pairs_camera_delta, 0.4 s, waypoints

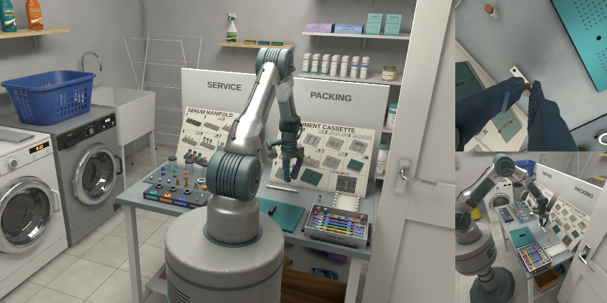R 259 115 1655, 3 92 40, -97 13 -22, 13. Base. Camera 786, 2 -93 -37

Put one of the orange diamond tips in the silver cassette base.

position x=+68 y=+37 z=-92 rotation rx=+2.0 ry=-22.1 rz=-13.0 grip=-2 | base forward=+0 left=+0 turn_left=+0.0
